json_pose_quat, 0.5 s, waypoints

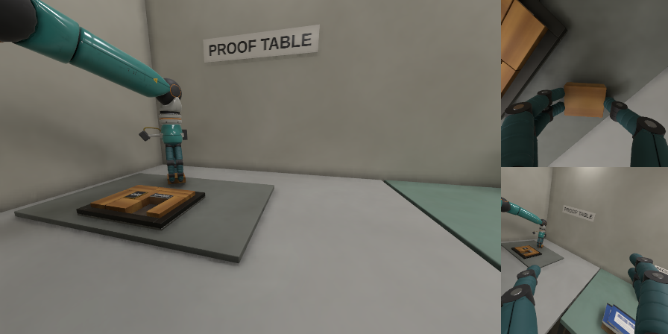R 355 -230 1268, 52 85 -7, 82 -47 33, 126, tips 0 -75 146, 12 74 147, -12 74 147. L 395 625 941, -1 -2 -100, 35 94 -2, 55, tips 0 36 146, 12 -36 147, -12 -36 147. Base. Head 46 13. Camera 173 67 1094, 68 70 -23, 72 -70 0
{"right": {"position": [0.355, -0.230, 1.268], "rotation": [0.230, -0.571, -0.459, -0.641], "gripper": 0.126, "thumb": [0.000, -0.075, 0.146], "index": [0.012, 0.074, 0.147], "middle": [-0.012, 0.074, 0.147]}, "left": {"position": [0.395, 0.625, 0.941], "rotation": [0.004, -0.178, -0.984, 0.010], "gripper": 0.055, "thumb": [0.000, 0.036, 0.146], "index": [0.012, -0.036, 0.147], "middle": [-0.012, -0.036, 0.147]}, "base": [0.000, 0.000, 0.000], "head": [0.801, 0.234]}

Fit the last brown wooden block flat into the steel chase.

{"right": {"position": [0.355, -0.231, 1.268]}, "left": {"position": [0.388, 0.616, 0.975], "gripper": 0.040, "thumb": [0.000, 0.026, 0.144], "index": [0.012, -0.028, 0.146], "middle": [-0.012, -0.028, 0.146]}}
